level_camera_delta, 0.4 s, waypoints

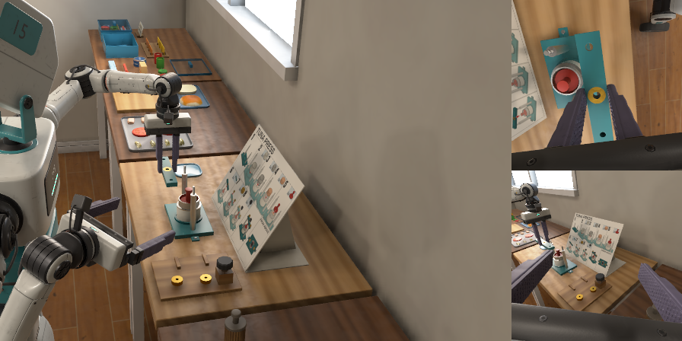R -184 670 1058, 43 23 87, 85 21 -48, 128. L -208 870 1674, -1 100 -1, -96 -1 -29, 32. Base. Camera 1926, 3 46 89, 100 -6 0

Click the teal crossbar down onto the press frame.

R500500500 L555504517500500499468 B500500500
